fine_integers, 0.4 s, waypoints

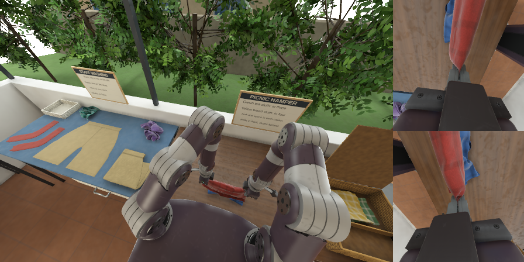R 314 -194 183, 0 0 -100, 100 -3 0, 6. L 318 50 184, 0 -1 -100, -100 3 0, 7. Base. Head 15 48. Camera 19 20 960, 64 17 -74, 26 -97 0
31379,-19405,18313,22585,21835,34,633,31783,5012,18398,21841,-22531,131,665,0,0,0,2618,8389

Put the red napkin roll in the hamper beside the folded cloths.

31387,-19463,18310,22582,21831,29,608,31784,4963,18411,21834,-22526,145,592,-104,-978,1,2615,8389
